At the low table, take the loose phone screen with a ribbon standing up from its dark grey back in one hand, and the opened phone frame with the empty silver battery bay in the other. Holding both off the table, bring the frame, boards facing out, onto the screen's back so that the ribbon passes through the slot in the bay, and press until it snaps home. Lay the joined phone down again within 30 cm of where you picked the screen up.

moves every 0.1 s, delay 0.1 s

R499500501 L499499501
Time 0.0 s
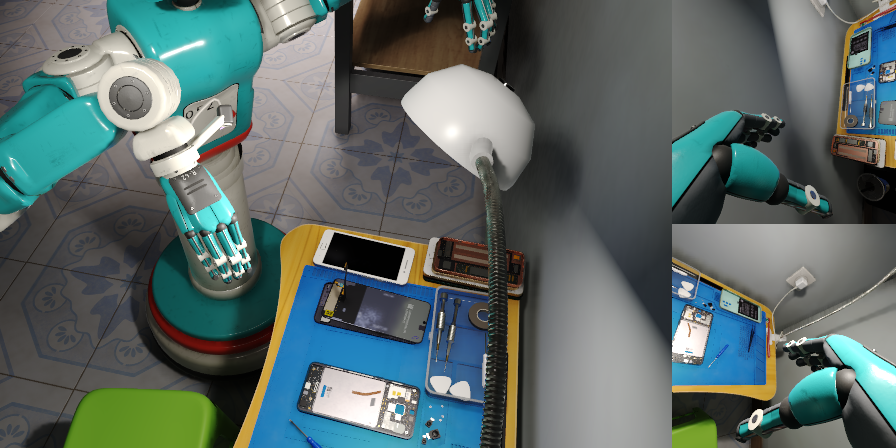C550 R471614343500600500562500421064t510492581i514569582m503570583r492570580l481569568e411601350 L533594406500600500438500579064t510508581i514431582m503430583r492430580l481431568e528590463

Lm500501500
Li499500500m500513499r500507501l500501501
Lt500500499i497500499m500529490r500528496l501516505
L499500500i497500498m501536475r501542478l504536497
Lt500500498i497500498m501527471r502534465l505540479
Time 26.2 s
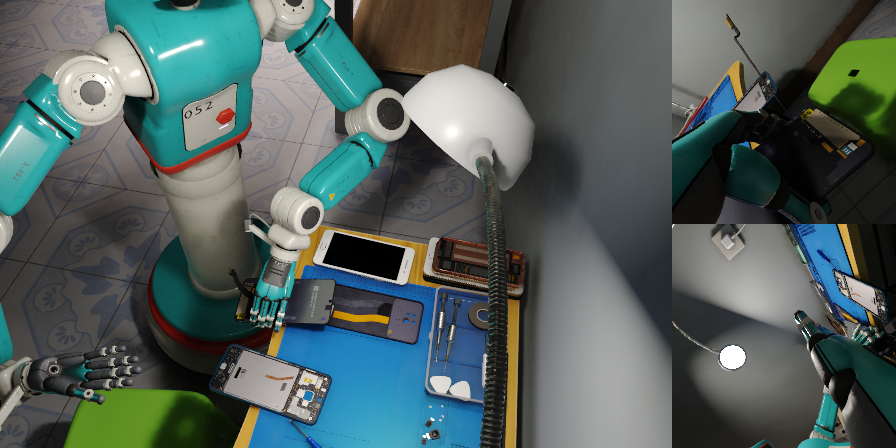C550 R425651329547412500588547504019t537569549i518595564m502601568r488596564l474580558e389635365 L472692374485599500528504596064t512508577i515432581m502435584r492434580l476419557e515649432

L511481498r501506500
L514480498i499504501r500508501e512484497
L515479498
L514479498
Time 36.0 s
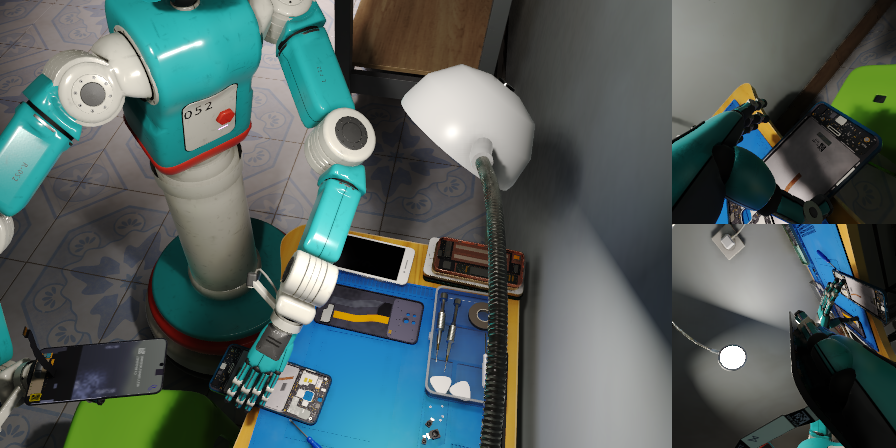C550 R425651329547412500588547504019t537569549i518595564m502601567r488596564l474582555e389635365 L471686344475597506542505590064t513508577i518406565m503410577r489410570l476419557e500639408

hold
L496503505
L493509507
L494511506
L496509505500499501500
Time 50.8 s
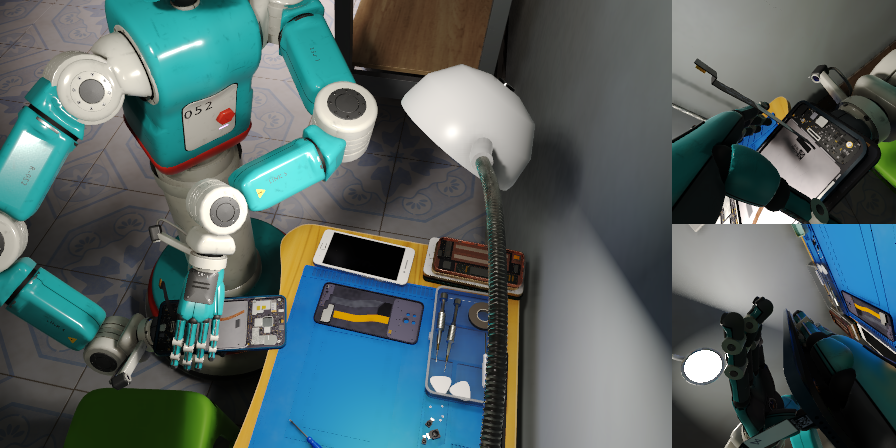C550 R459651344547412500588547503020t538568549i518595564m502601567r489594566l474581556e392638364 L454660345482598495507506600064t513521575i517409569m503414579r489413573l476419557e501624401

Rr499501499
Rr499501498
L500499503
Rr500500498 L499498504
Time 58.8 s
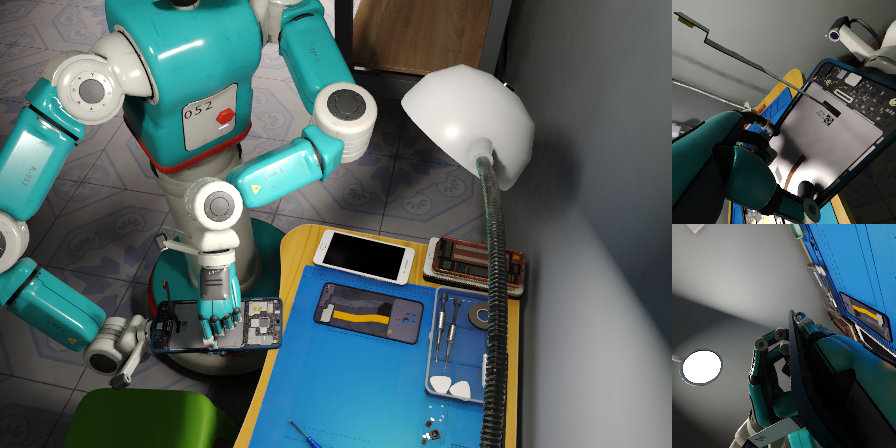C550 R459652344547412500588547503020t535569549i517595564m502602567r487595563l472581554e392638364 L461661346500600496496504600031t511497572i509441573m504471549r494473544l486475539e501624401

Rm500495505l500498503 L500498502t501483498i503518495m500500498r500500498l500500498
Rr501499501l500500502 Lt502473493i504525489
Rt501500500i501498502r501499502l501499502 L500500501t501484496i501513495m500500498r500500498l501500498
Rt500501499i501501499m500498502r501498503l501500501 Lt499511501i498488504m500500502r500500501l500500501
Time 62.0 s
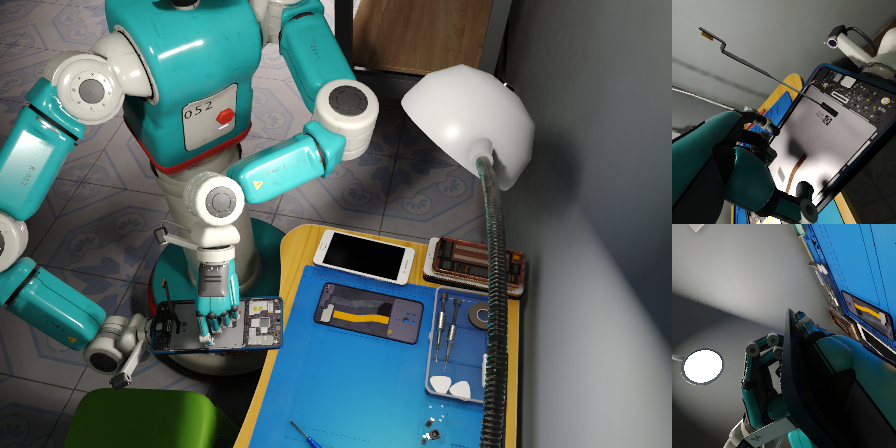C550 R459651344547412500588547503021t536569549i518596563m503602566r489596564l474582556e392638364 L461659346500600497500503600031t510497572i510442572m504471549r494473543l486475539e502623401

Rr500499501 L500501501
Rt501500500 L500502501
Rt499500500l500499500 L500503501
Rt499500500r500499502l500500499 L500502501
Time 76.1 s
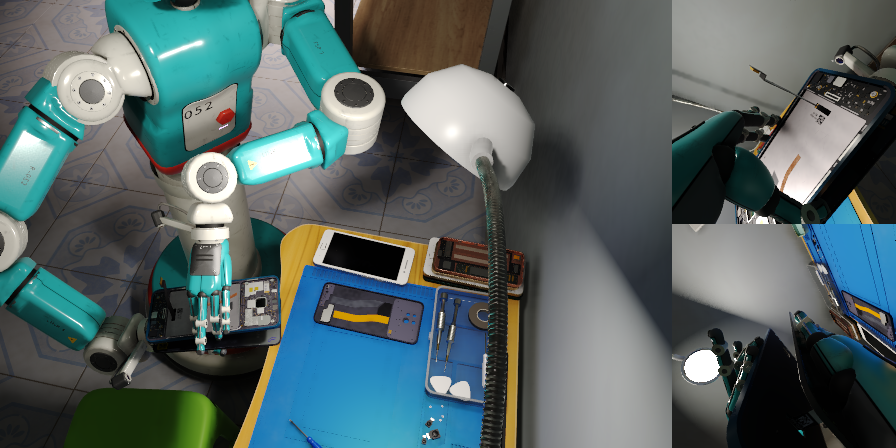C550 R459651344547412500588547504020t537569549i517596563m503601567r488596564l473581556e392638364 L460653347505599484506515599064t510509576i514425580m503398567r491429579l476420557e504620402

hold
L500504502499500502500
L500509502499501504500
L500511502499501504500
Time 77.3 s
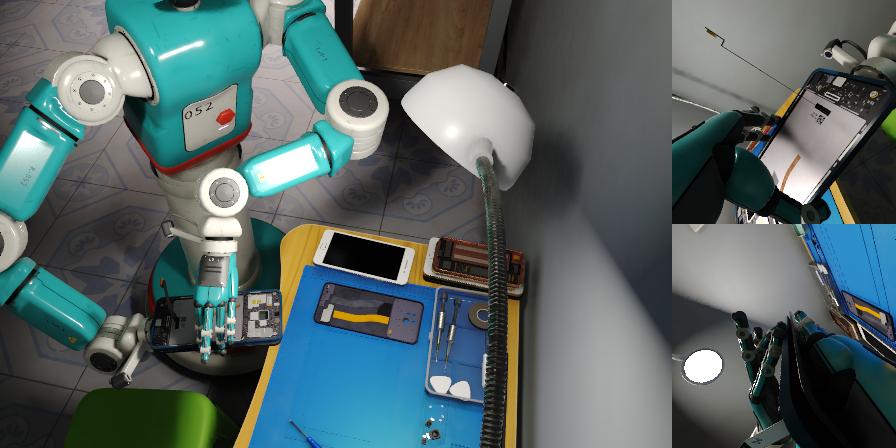C550 R459651344547412500588547503021t537569549i517596563m503602566r488596564l473581556e392638364 L460659347499599483506517598064t510509576i514425580m503398567r491430579l476420557e505624403

L500501500
L500501500e497508501
Rl500498502 L500501501e497510502
L500502501
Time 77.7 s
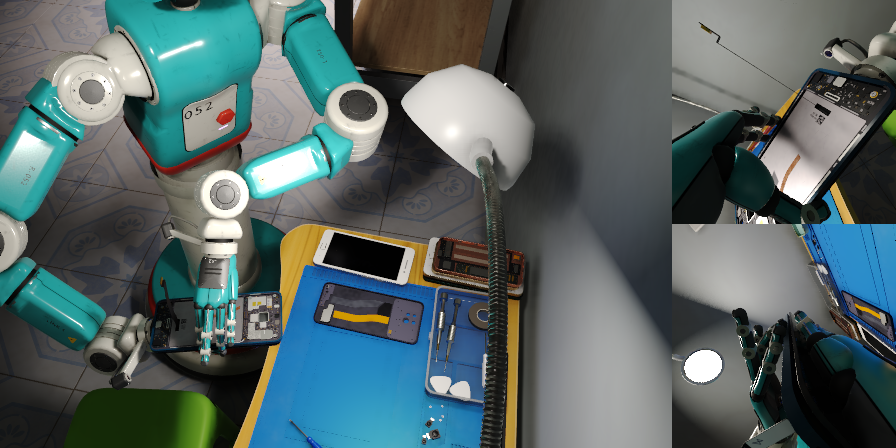C550 R459651344547412500588547503021t537569549i517596563m503602566r488596564l474581556e392638364 L460660347499598482506518598064t510509576i514425580m503398567r491430579l476420557e505627404

Rl500499501
Rl500500499 L500501500
L500502500
hold
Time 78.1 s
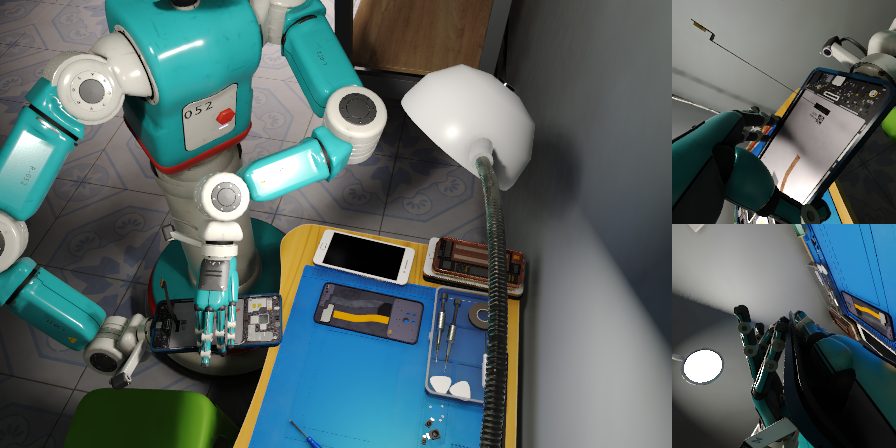C550 R459651344547412500588547503021t537569549i517596563m503602566r489596563l474582555e392638364 L460661346499598482506518598064t510509576i514425580m503398567r491430580l476420557e504628404

Rl500499501
Rr500499502 Lr501507501
Rl500499502 Lr501506501
Rr500498502
Rr499497503
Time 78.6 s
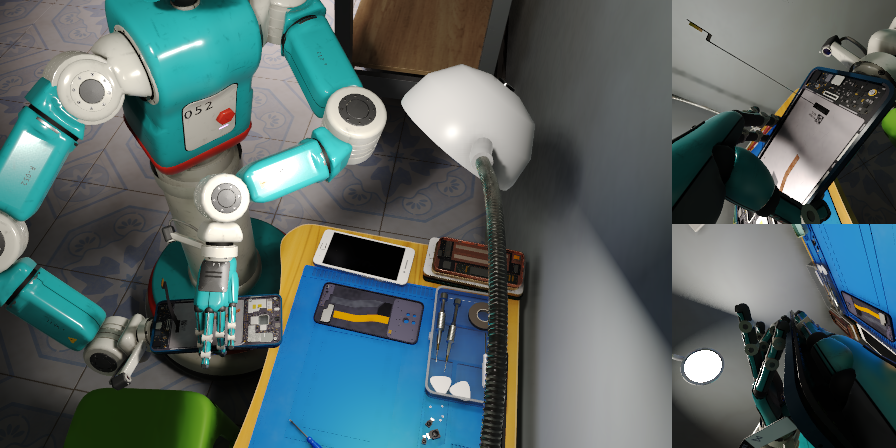C550 R459651344547412500588547503021t537569549i517596563m503603566r489597563l474582555e392638364 L460661346499598482506518598064t510509576i514425580m503398567r491430579l476420557e504628404

R500499501t500500501 L500499501
Rr499498502l499498502
hold
Rt501500500
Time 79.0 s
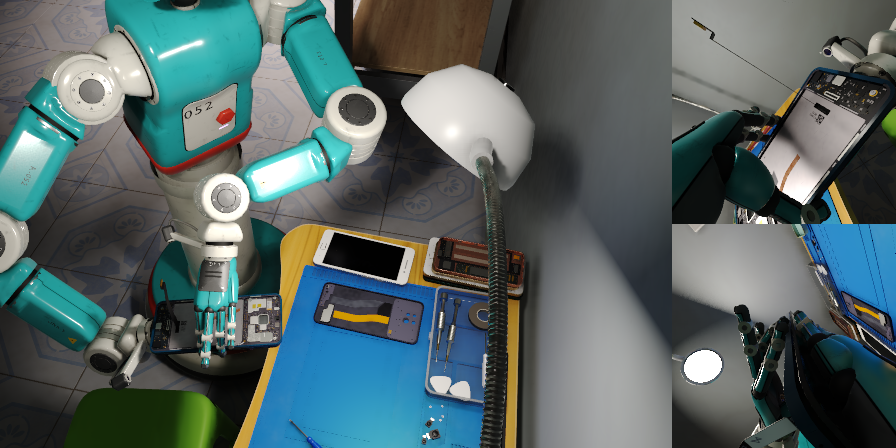C550 R459651344547412500588547503021t537568549i517596563m503603566r488595564l474581556e393638364 L460661346499598482506518598064t510509576i514425580m503398567r491430579l476420557e504628404

Rt499500500
Rt499500500 Lt500499500i501495497r499492497
Rt500501500r500499501 Lt500499500i501496498r498491496
Rt499501500 Lt499500500i502496498r498491496
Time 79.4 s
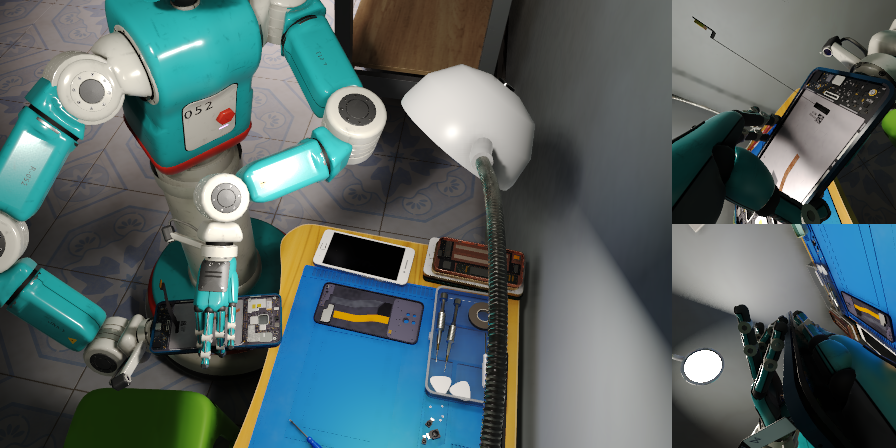C550 R459651344547412500588547503021t537568549i517596563m503603566r488595565l474581557e393638364 L460661346499598482506518598064t511508576i515423579m503398567r490424577l476420557e504628404

Rr500499501 Lt499500500i502496498r498491495
Rt501500500r500499501 Li501496497r499493496
Li500495497r500495497
Lr500497499
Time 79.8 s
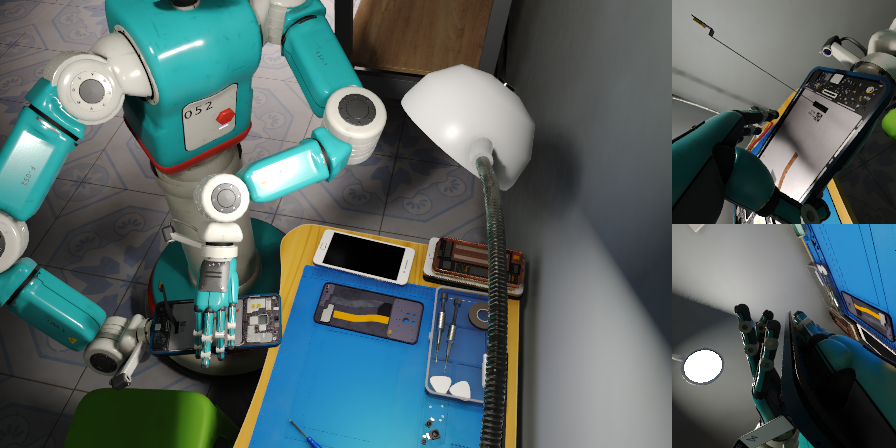C550 R459651344547412500588547503021t537568549i517596563m503603566r489595565l473580557e392638364 L460661346499598482506518598064t510509576i516419577m503398567r488415572l476420557e504628404

Rl500501500 Li499496497
Rt499500500 Lt501500500i500495496
hold
hold
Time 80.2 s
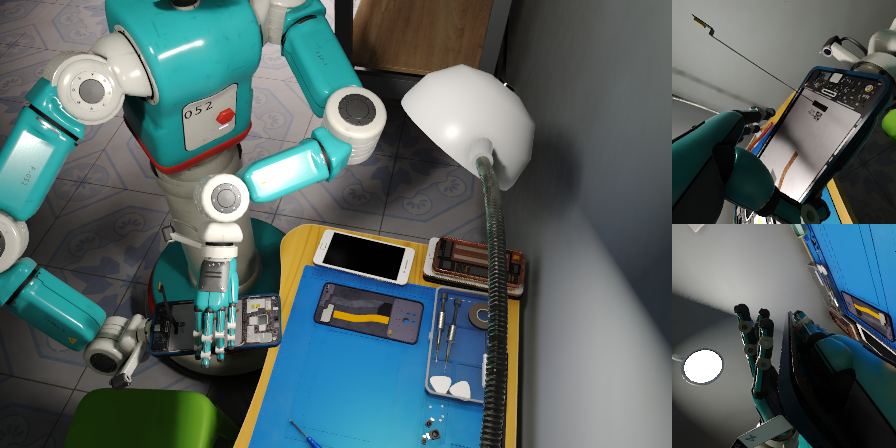C550 R459651344547412500588547503021t537568549i517596563m503603566r489595565l473581556e392638364 L460661346499598482506518598064t510509576i516415574m503398567r489413572l476420557e504628404

Rt499500500l500500499
Rt501500500r499499501 Lr501500500
Li500498498
L500499502
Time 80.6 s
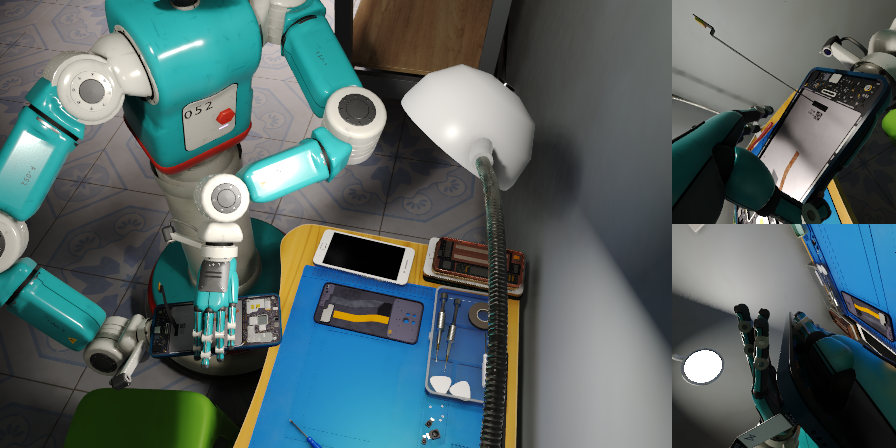C550 R459651344547412500588547503021t537568549i517596563m503603566r488595565l473581556e392638364 L460661346499598482506518598064t511509576i516413572m503398567r489413572l476420557e504628404

Rt499500500l500500501 L500499503
L500499503502498500500
L500499502504497499500i501497498
Rt499501500 L499498501505496499500
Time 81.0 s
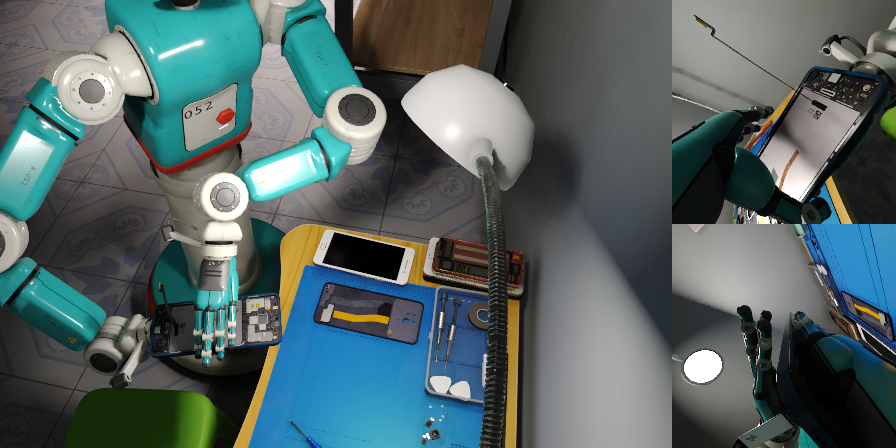C550 R459651344547412500588547503021t536569549i517596563m503603566r488595565l473581556e392638364 L460661347500599485504515599064t511509576i516413572m503398567r489413572l476420557e504627404

Rt501500500r501500501 L499498501505496499500
Rt500500499 L500499501504496499500
L500499500503498500500
Rr500498502 L500499500501499500500i500501500
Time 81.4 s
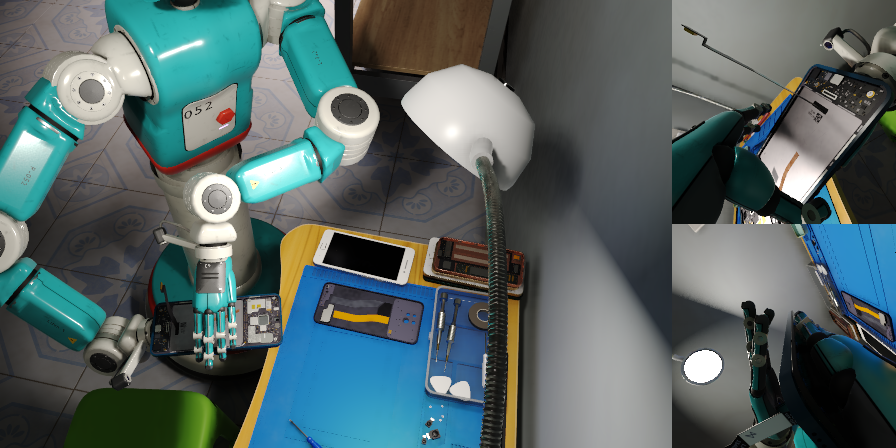C550 R459651344547412500588547503021t536569549i517596563m503603566r489596564l474581556e392638364 L460660347501600491499509600064t511509576i517411570m503398567r489413572l476420557e501626402

Rr500497503
Rr500498502
Rt500500501r500501500
Rt501500501 Li500502502r500501501
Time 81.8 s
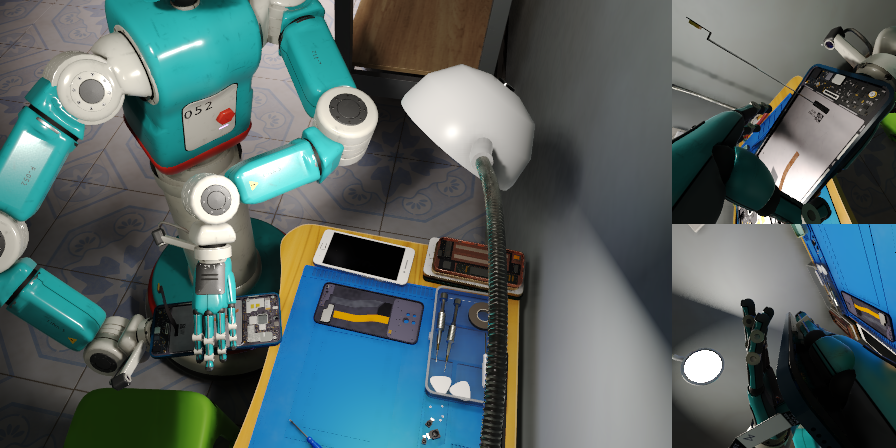C550 R459651344547412500588547503021t536569548i517596563m503603566r489595565l473581557e392638364 L460660347501600491499509600064t511509576i517412571m503398567r489413572l476420557e501626402

Rt500500501r500501499 Li499503503r502509505
Li498505504
Li498509505r501509505
Rt501500500l501499501 Li499509505r501510504
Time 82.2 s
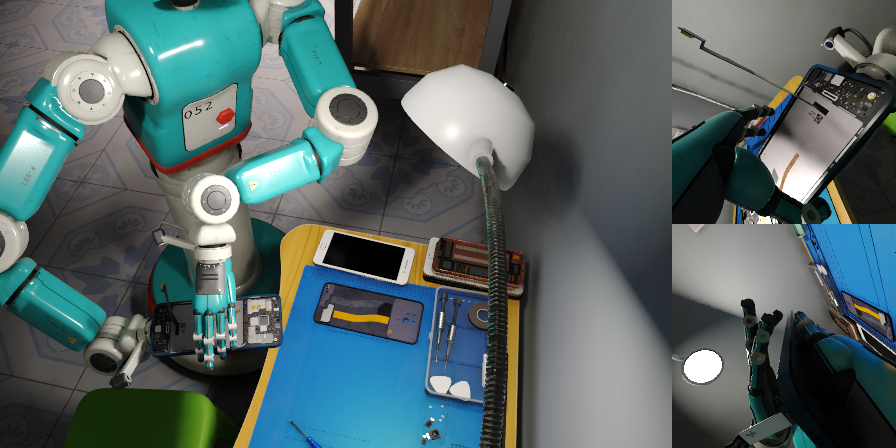C550 R459651344547412500588547503021t536569549i517596563m503603566r488596564l473581556e392638364 L460660347501600491499509600064t511509576i515418575m503398567r491422577l476420557e501626402

Rt501500500 Li500509504r500510503
Rr500501499 Li500507503
Rt501500500l500500499 Lt499500500i499507503r500510502
Lr501510502
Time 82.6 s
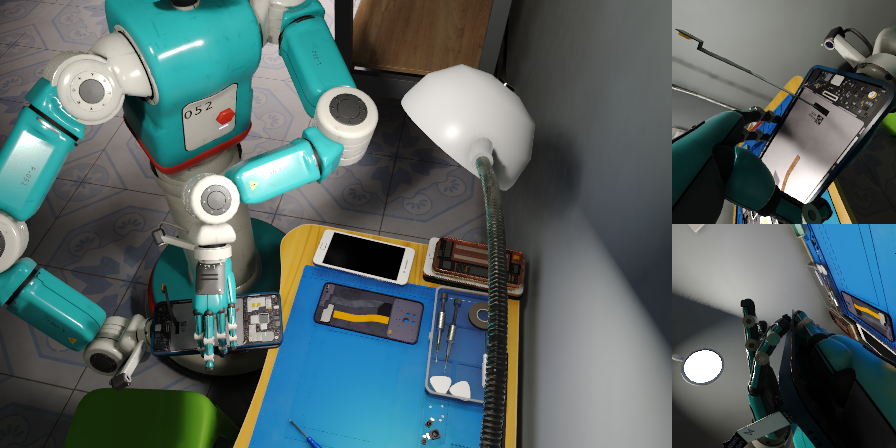C550 R459651344547412500588547504021t537569549i517596563m503603566r488597563l474581557e392638364 L460660347501600491499509600064t512509576i514426579m503398567r491429579l476420557e501626402

Li500505502r501510502
Li501503501r502510502
Rl500500501 Lt499498500
Rt500500501
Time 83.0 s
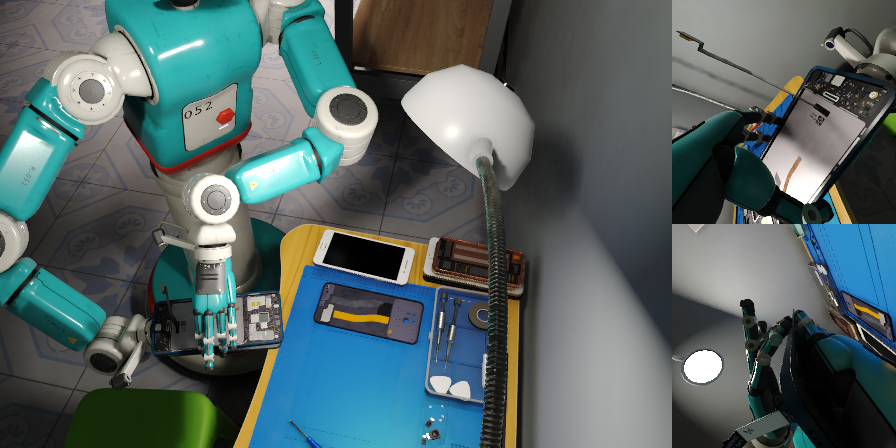C550 R459651344547412500588547504021t537569549i518596563m503603566r488597563l474581556e392638364 L460660347501600491499509600064t512510576i514427579m503398567r491430580l476420557e501626402

Rm500499501
Rm501500500 L500498501
Rt499500501 L500497500
Rm500499501 L500495500
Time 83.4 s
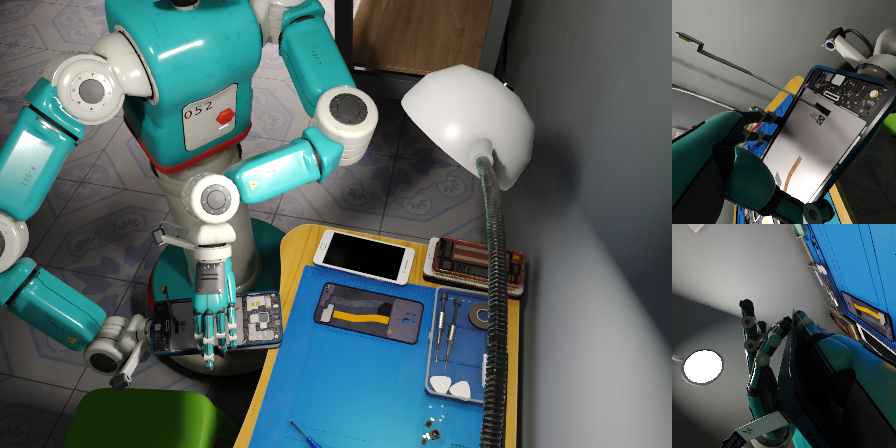C550 R459651344547412500588547504021t537569549i518596562m503603565r488597563l474581557e392638364 L460660346501600491499509600064t512510576i515427579m503398567r492431580l476420557e501626402

Ri500499501 L500493501499501499500
Rt501499501i501500500 L500492501
Ri500501499 L500490501499501498500i500503501r501507501
Rt501500500 L500490501498501498500
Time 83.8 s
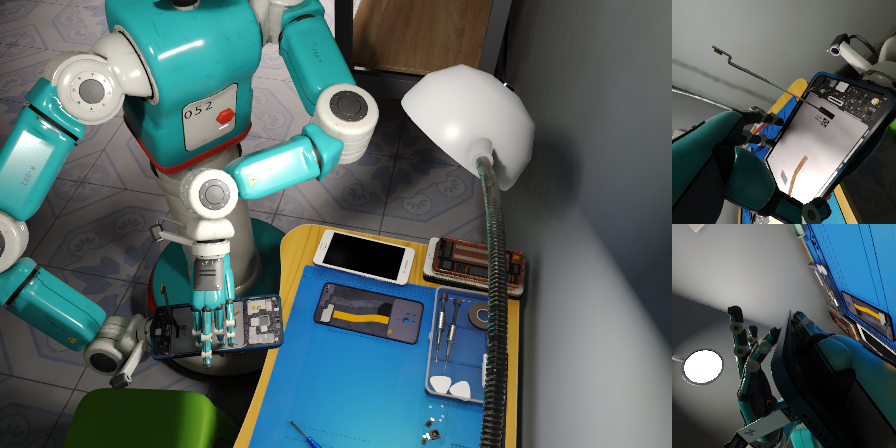C550 R459651344547412500588547503020t537568550i518595564m503602567r488597563l474581556e392638364 L460657346502599490500510600064t511508576i515429580m503398567r493439582l476420557e501625402

L499490501498501498500
Rt500500499 L500493501499501498500
L500496501
Rt500500499l499499500
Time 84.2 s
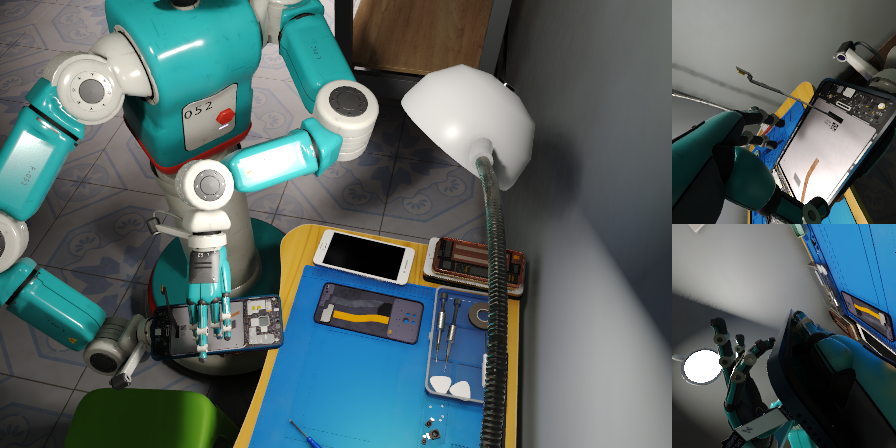C550 R459651344547412500588547504021t537568549i518596562m503602567r488597563l474581556e392638364 L460654346505599488502512599064t510508576i515431581m503398567r493441582l476420557e501623401

Rt499500500m500499501
Rt499501500l499500499
hold
Rl500501499
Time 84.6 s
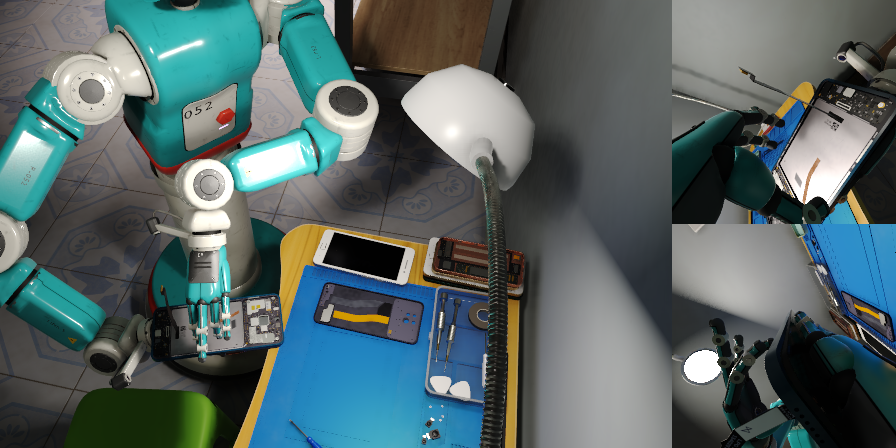C550 R459651344547412500588547504020t536569549i518596562m503602567r488597563l473581555e392638364 L460654346505599488502512599064t510508576i515431581m503398567r493441582l476420557e501623401

Rt501500500l500501499
hold
Rl500499502
Rt501499501m501499502 Lt500500503i496500499m499528516r499524490l504524512
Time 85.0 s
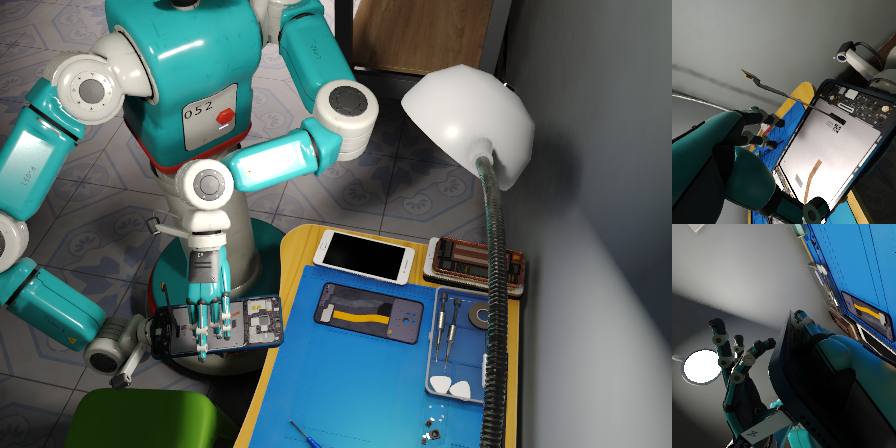C550 R459651344547412500588547503021t537569549i518596562m503602567r488597563l473582554e392638364 L460654346505599488502512599064t510508576i515431581m503398567r493441582l476420557e501623401

Lt501500503m500560509r500534469l509549503
Rl500499501 Li496499499m501568482r501526464l510550479
Rm500497503l500500499 Lt499500501m502544467r501509473l506531473
Rt499500500m500497503l500500499 Lr500500491l502508481
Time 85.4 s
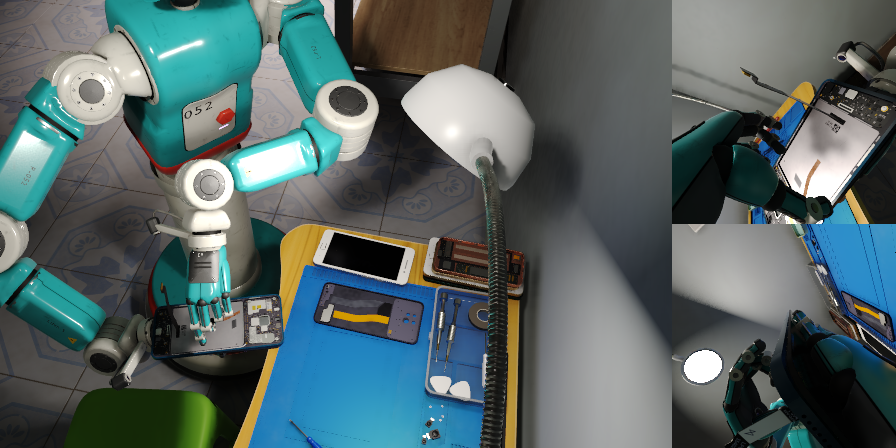C550 R459651344547412500588547503021t538568549i518596562m503601568r488597563l474581556e392638364 L460654346505599488502512599048t511508579i510430580m503469560r493474547l486474546e501623401

Rl500500501 Lt499500500r500500497
Rt499501500m499500500 Lm500501497
Rm500500499 Ll500500499
Rm500500499 Lm500500499r500500499l500500499
